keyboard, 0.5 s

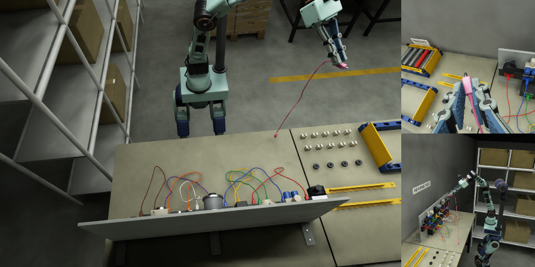R 413 515 593, 45 65 -62, -81 0 -58, 13. Base. Camera 1164, -3 85 53, 100 3 0

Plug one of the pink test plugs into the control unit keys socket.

> a2 r17 s4 x13
